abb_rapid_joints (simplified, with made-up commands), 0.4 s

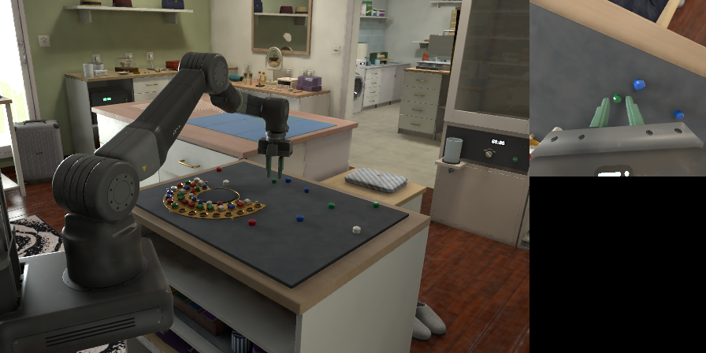R joints -43 72 33 0 75 -6, 642 447 42, 0 0 -100, 75 -66 0, 29. Torso joints 504. Base. Camera 40 -846 533, 38 86 -33, 92 -39 2
MoveAbsJ [-42.5,72.2,32.9,0.2,74.8,-6.5], v10, fine, tool0;
g_MoveTo 28.8;
Set_torso [503.7];
Set_base [0.0,0.0,0.0];

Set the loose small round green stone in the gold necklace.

MoveAbsJ [-42.6,73.3,32.9,0.2,73.7,-6.4], v40, fine, tool0;
Set_base [0.1,-0.1,0.0];
